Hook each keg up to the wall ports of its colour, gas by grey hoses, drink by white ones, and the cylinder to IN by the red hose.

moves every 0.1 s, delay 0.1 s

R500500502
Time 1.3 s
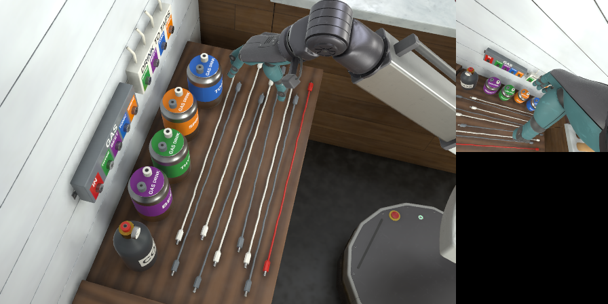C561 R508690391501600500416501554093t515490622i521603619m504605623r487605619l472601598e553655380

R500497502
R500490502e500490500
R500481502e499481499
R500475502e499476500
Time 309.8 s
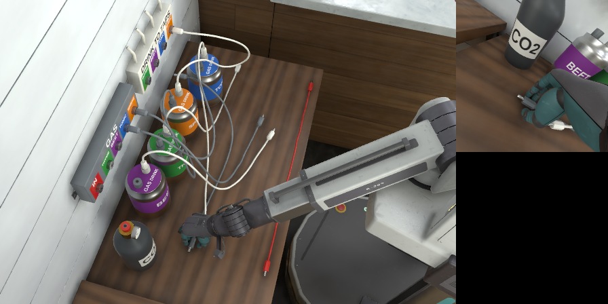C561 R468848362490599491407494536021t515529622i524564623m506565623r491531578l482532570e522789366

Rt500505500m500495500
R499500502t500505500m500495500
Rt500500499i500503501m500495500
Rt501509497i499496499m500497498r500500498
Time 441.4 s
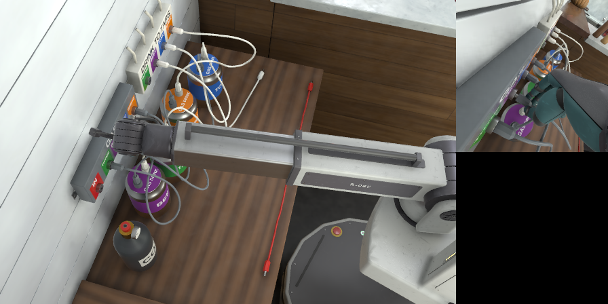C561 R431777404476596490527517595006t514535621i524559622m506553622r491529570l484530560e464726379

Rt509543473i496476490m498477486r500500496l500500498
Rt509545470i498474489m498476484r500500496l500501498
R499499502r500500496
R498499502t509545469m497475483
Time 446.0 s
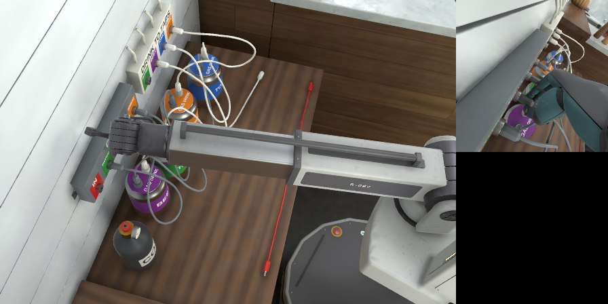C561 R429776404476596490526517595009t515535621i524561622m507556622r492530575l483531565e462725379

Rt506537478i497480493m497481489r500499496l501499496
Rt506541475i496478492m495479488r500499496l501500496
Rt506543473i495476491m496477487l500500498
Rt505533482i498483494m498485491r500500499l500500501
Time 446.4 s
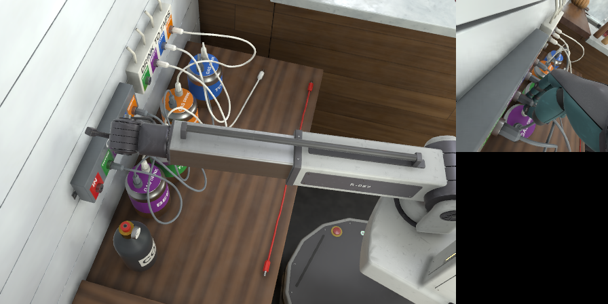C561 R429776404476596490527517595008t515536621i521561622m507556622r492529570l484531560e462725379

Rt502510495i503496499m500501498r500501503l500501506
Rt500493500i502507500m500512500l499502510
Rt500491500i500508500m500513500r500501503
Rt500490501i500508500m500513501r499501503
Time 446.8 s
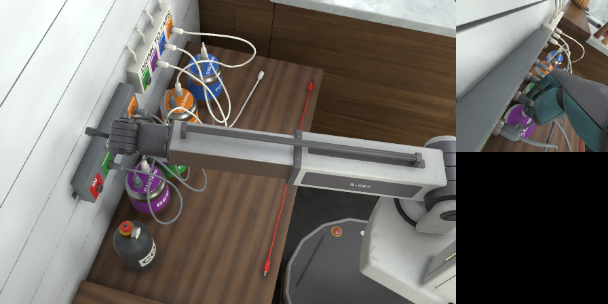C561 R429776404476596490527517595016t515533621i524564623m506562622r492530574l483531566e462725380

Rt500494501i500504501m500505501r499501503
Rt500498500i500500501m499500500r499501503l500501502
Rt500501500i500499500m500498500
Rl500500501
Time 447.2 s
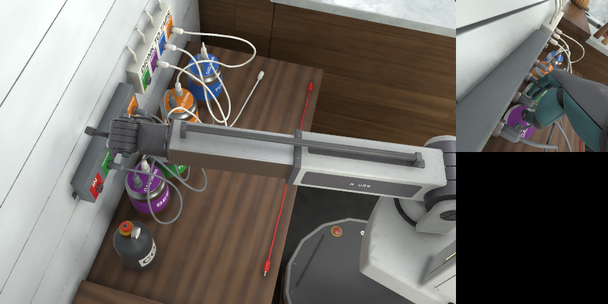C561 R429776404476596490527517595029t515525622i524569624m506569623r491531578l482532570e462725380

R501499501
R503495502
R505489502
R508484502
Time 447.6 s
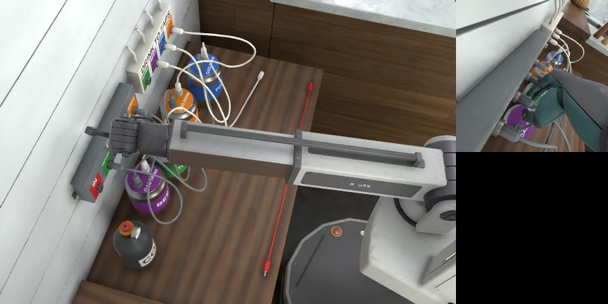C561 R429775404476596490526517595028t515526622i524569623m507569623r491532578l481532570e463723380

R513478503500498500500
R525469511499486500500
R538463521498474501500
R548469532499472501500
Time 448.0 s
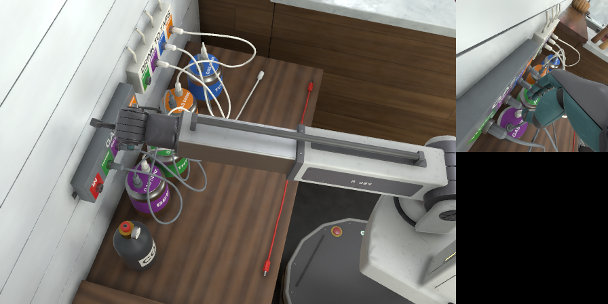C561 R437764407477596485514518597027t515526622i524569623m507569623r491532578l481532570e477713385

R552480539501476501500
R552491544502480501500
R552497546503483500500
R551501547505486499500
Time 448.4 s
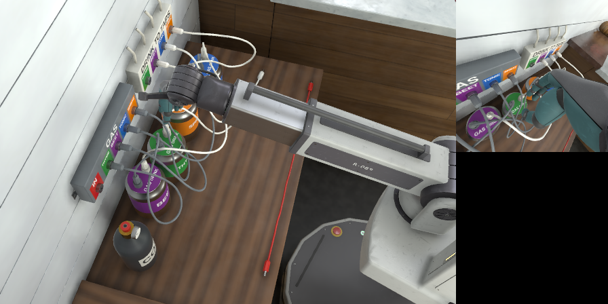C561 R459757423481596479480517596027t515526622i524569623m507569623r491532578l481532570e504710402

R551503548505487499500
R550506548505489499500
R549509549506490498500
R547512549506490497500
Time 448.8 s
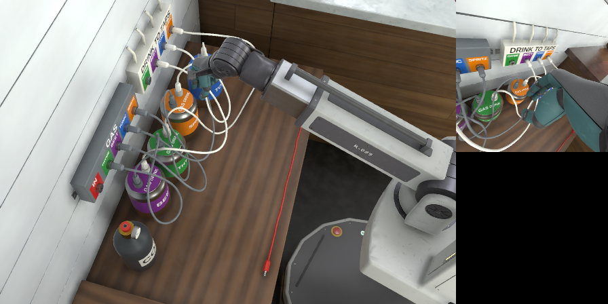C561 R481758443486597483462510592027t515526622i524569623m507569623r491532578l481532570e526713417

R546514549506490497500
R545516549506491497500
R544519549506491496500
R542522550506491496500
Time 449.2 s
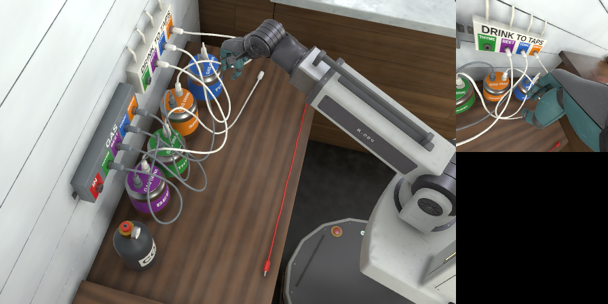C561 R499764461491599488451506587027t515526622i524569623m507569623r491532578l481532570e539717429

R541525550506491496500
R539528550505491496500
R536532549504491495500
R532536549504491495500
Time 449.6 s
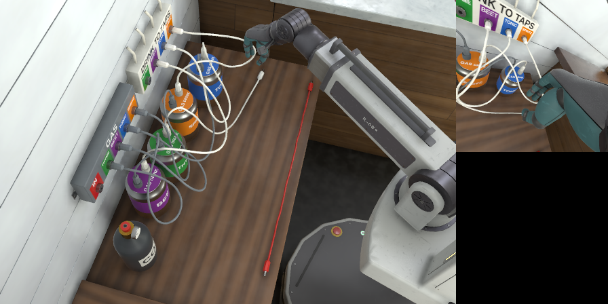C561 R519776484498600496438502579027t515526622i524569623m507569623r491532578l481532570e556729450

R529539549504490496500
R524543547503489497500
R519548545502489498500
R513553542500489499500
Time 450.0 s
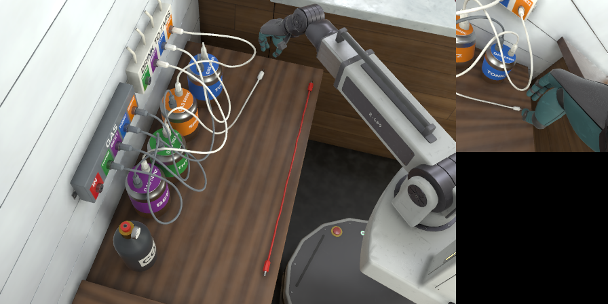C561 R531793505503600500427502568027t515526622i524569623m507569623r491532578l481532570e565743469

R507556539499488501500
R501560534497488503500
R496561529496490505500
R492556521494492507500
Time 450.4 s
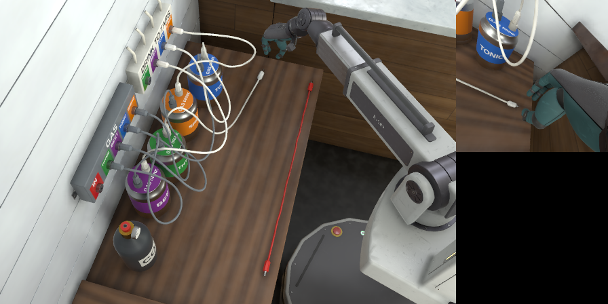C561 R534818520500600497416502555027t515526622i524569623m507569623r491532578l481532570e568765489

R491547513494494507500
R493532507495497506500
R495519503497498504500
R497508501498499502500
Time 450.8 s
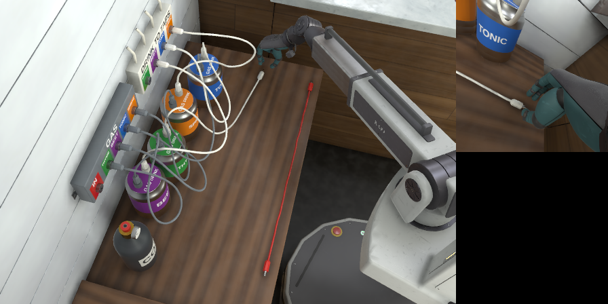C561 R531835525491599488412498548027t515526622i524569623m507569623r491532578l481532570e569780499

hold
hold
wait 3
R499500499
hold
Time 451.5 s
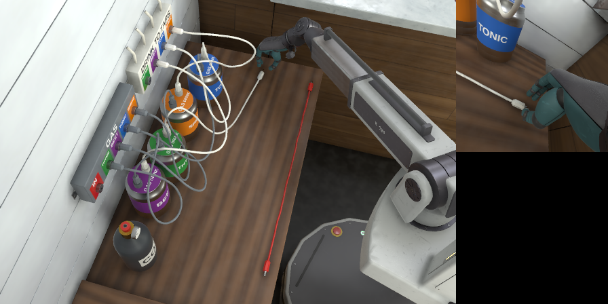C561 R530836525490599487412497548027t515526622i524569623m507569623r491532578l481532570e569781499

hold
hold
R497505499
R494510497500499500500
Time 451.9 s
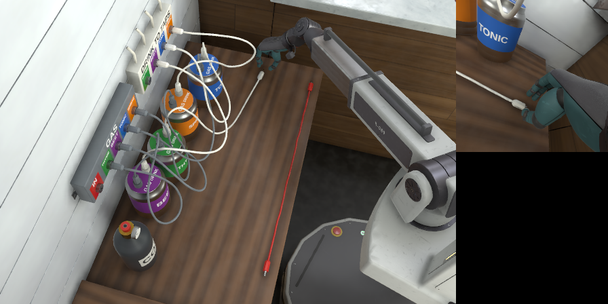C561 R530837525490599487412497548027t515526622i524569623m507569623r491532578l481532570e569781499

R492516496500498500500
R492519496500497500500
R494518497
R496516498
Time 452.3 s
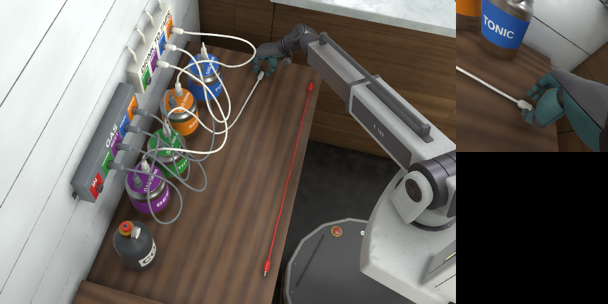C561 R527844523490599487411497545027t515526622i524569623m507569623r491532578l481532570e566788499

R498511499
R499507500
hold
hold
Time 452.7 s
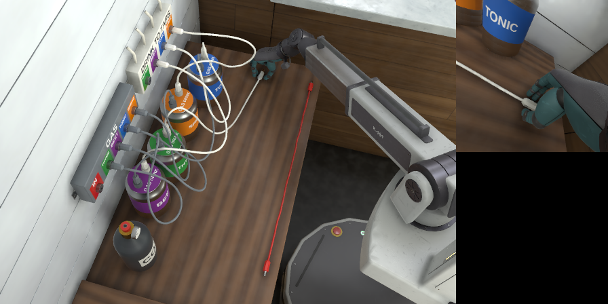C561 R526848523490599487411497545027t515526622i524569623m507568623r491532578l481532570e566791498

hold
Rt500503500i500497500m500497500
Rt500505500i500496500m500495500
Ri500496500
Rt500504500i500495500m500495500
Rt500504500i500495500m500495500
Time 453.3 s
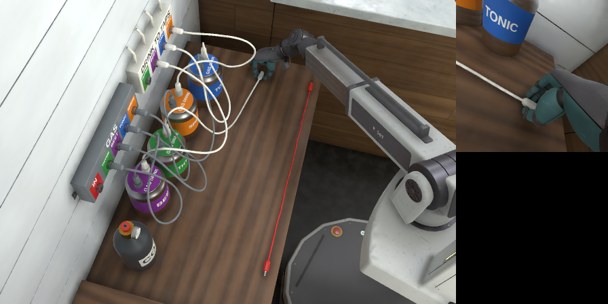C561 R526848523490599487411497545018t515531622i524564623m507564623r491532578l481532570e566791498

Rt500504500i500495499m500495500
Rt499500500i500496499m500494500
Rt500505499i500499500m499497499r500500499
Rt501514495i499496499m499494497r500499496l501500498
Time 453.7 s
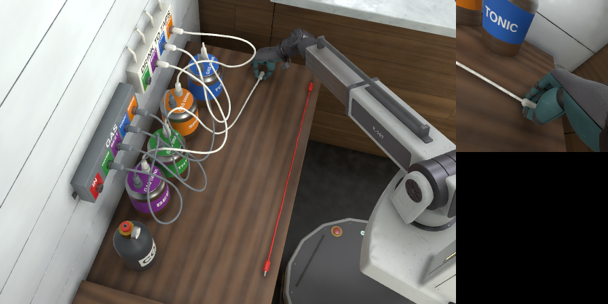C561 R526847523490599487411497545015t515531623i524560622m507561624r491532578l481532570e566790498

Rt503523490i498492498m499491495l502499496
Rt503523490i498490497m499489495r501499496
Ri498488497m499488495r501499496l502500496
Rr500499496l502500496
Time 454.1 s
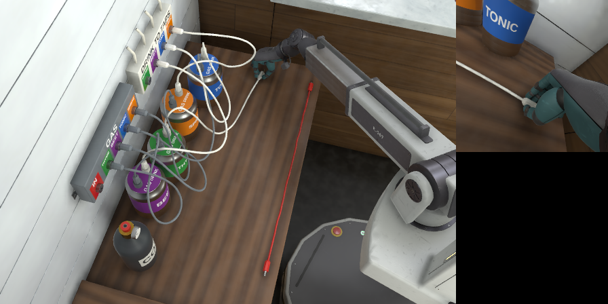C561 R526848523490599487411497545012t516535621i523561623m506561623r492530574l483531566e566791498

Rr500499496
Rt502521491r500499496l501499496
hold
Rm500489495r500499496l500499496
Rr500499496l500500497
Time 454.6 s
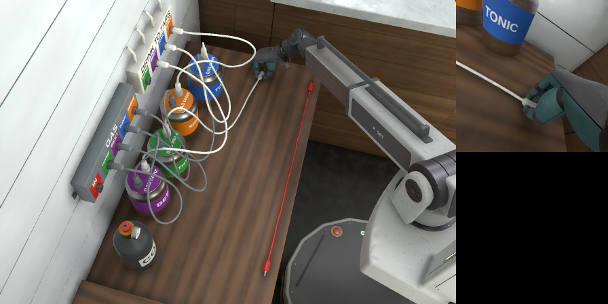C561 R526848523490599487411497545011t516534622i523560622m506560623r492529569l484530560e566791498

R501500499
R505499497t501521491i499489497r500500496l500501499
R510498492499502499500
R516497486498507498500
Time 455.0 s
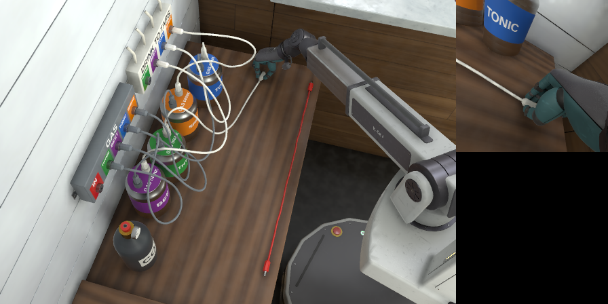C561 R529847521491599487411498546011t515534622i524560622m507560623r492528565l483531557e568790497

R519496478496512497500
R518497471494515497500t502522491i498490497r500500497
R515498466494517496500
R512499464494517496500
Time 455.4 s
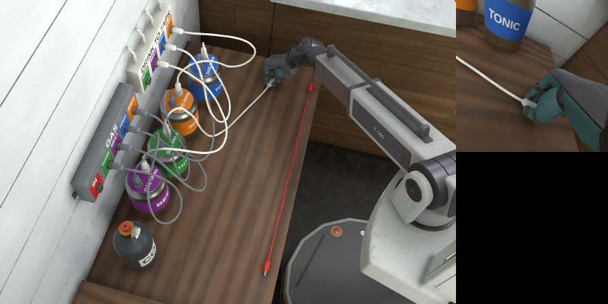C561 R536846511491598482421504561011t515534622i524560622m507560623r492528564l483531557e572788487

R510499463494517496500
R507500463494517496500
R504500462494517496500
R502500462493517496500
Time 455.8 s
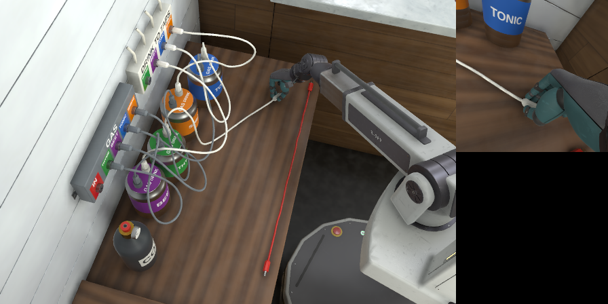C561 R540846495491597476439514578011t515534622i524560622m507560623r492528564l483531557e573785469

R500501463493517496500
R498501463493517496500
R497501466494515496500
R496502471496511497500
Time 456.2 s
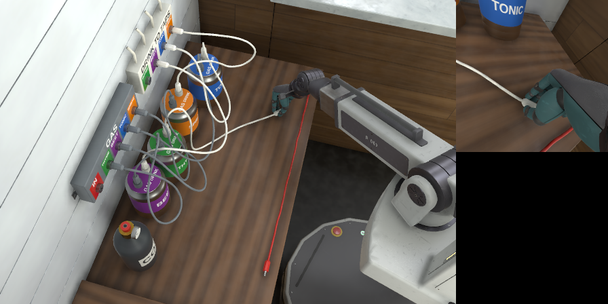C561 R539846477490594468464526590011t515534622i524560622m507560623r492528564l483531557e569782449

R497502479497507498500
R498502487t503522490
R498501493
hold
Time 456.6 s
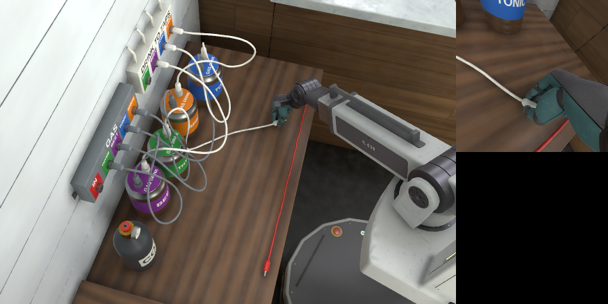C561 R539846470489594467470529591011t515534622i524560622m507560623r492528564l483531557e567782443

hold
hold
R499501501t502511496i499495499m499494498r500500499
Rt500500501i501500500m500501500r500499500l500499500
Rt500499500i500501500r499500500l500500499
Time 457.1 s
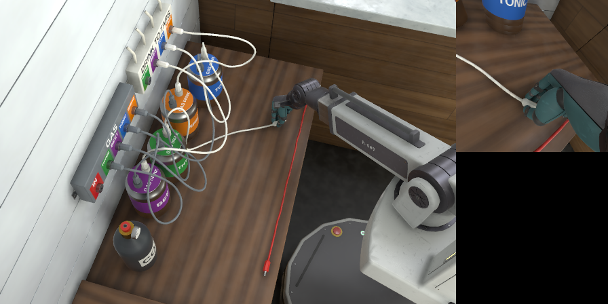C561 R538847470489594467470529591012t515533622i523560622m506560623r492528564l483531557e567782443

R500500500r500500499l500501500
R500494501501500501500t500501499i499501500m500502500r500501500l500501500
R500488501502498501500t500500499i500502500m500502500
R499487501502490497500t500496499i500506500m500505500r500500501l500500501
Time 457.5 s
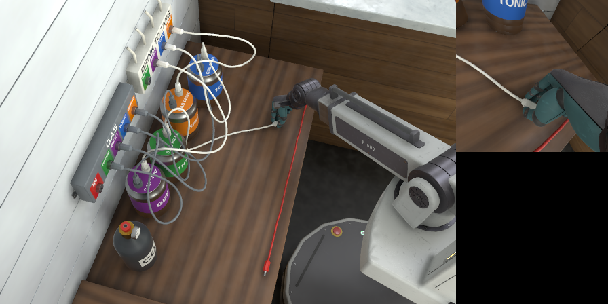C561 R538845470489594468469528591016t515531622i523561623m507562623r492528564l482532556e568780443

R497491501502480492500t500494500i500509500m500507500r499501507l500500504
R496494501501474489500t500496500i500506500m500505500r499501506l500500507
R497496500501472489500i500502500r499502509l500500510
R497497500500471490500r500502507l500501507
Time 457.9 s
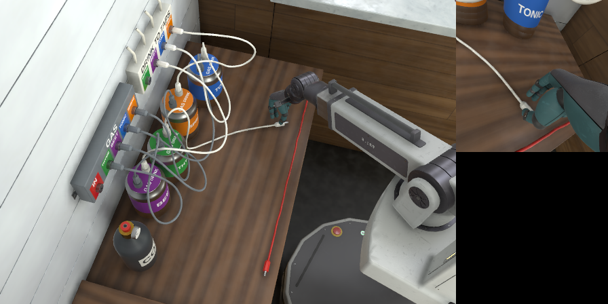C561 R538841470505595469451529582027t515527622i523569623m507568623r492529569l482531560e565777446

R496497500500471490500r500501506
R496498499499471490500r500501503l500500504
R496498499498471491500l500500504
R496499499498471492500
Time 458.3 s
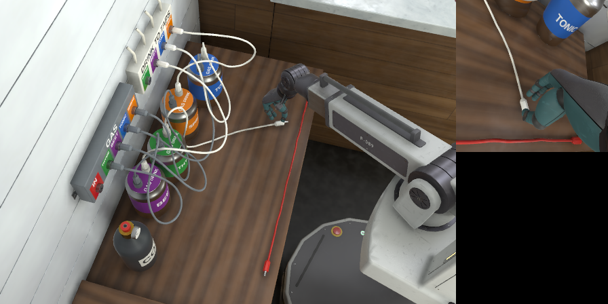C561 R538840470534592479424540551027t515526622i523568623m507568623r492531577l482532568e557774451

R496499498497471492500
R497499498496471492500
R498499498496471493500
R498499498496471494500
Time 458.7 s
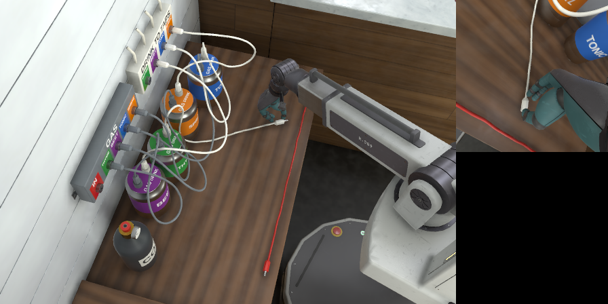C561 R537839470550586493415551513027t515526622i523568623m507568623r491531578l482532570e550774455

R498499498495471494500
R498499499494471495500
R498499499493471495500
R498499498492471496500
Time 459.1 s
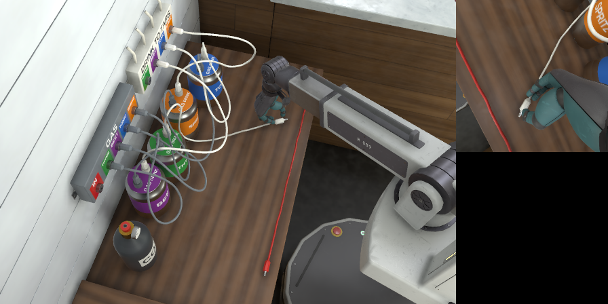C561 R537839469555583508420556478027t515526622i523568623m507568623r491531578l482532570e545774457

R499499498492471497500
R499499499491472497500
R500498499490472497500
R500498499490472498500
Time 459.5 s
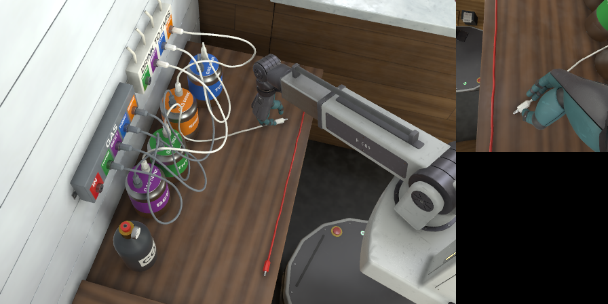C561 R537838469552582523444553437027t515526622i523568623m507568623r491531578l482532570e538775460

R500498499489472499500
R500499500488472500500
R500499501487473500500
R500498501486473501500
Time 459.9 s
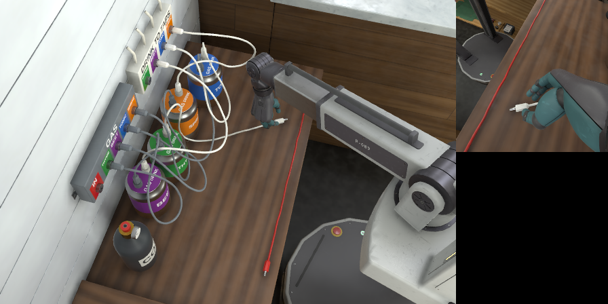C561 R536837469541587529476541412027t515526622i523568623m507568623r491531578l482532570e534776463

R500498501485474501500
R500498501485475502500
R500498501484475503500
R500498501483475504500
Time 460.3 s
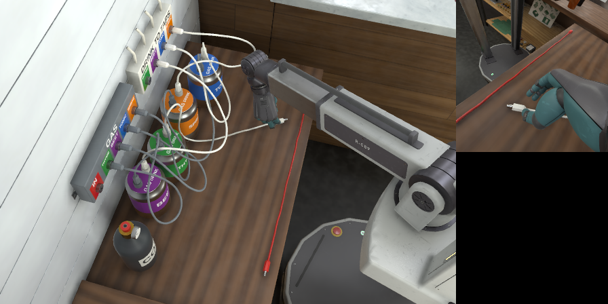C561 R536836469527593523511520403027t515526622i523568623m507568623r491531578l482532570e530778467

R500499502483477504500
R500500501489486502500
hold
hold
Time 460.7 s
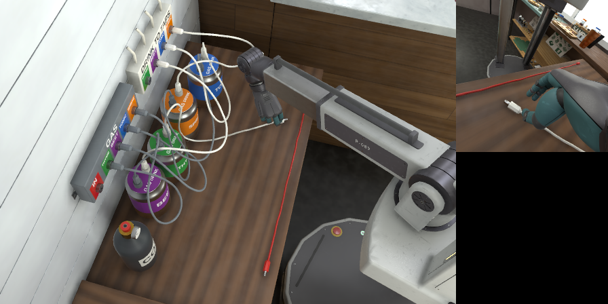C561 R536836468518598510537503407027t515526622i523568623m507568623r491531578l482532570e528779470

hold
R502504503501502500500
R505510506501505500500
R508516508500507499500
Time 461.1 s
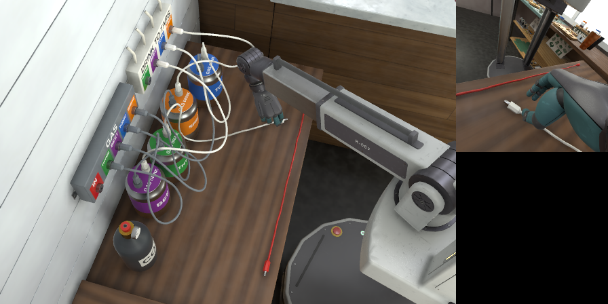C561 R537837469519598510535503406027t515526622i523568623m507568623r491531578l482532570e530781471

R508520508500508499500
R506520506
R504517504
R502511502
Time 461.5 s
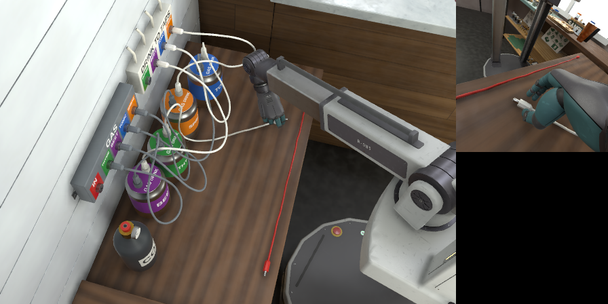C561 R540845472520598509527503404027t515526622i523568623m507568623r491531578l482532570e533788475

R500507501
hold
hold
R500502500500498500500t500501500i500499500
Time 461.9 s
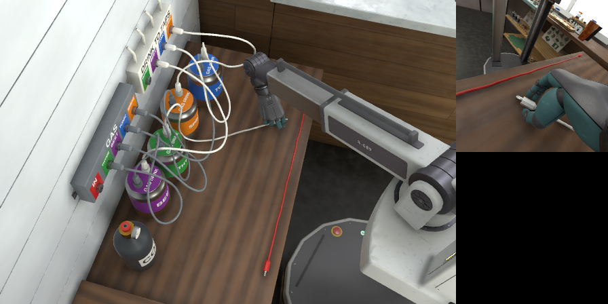C561 R540847472520598509527503404027t515526622i523568623m507568622r491531578l482532570e533789475

R500501500500497500500t500504500i500496500m499497501
hold
Rt500504501i500496500m500497501
Rt500503501i500496500m500495500
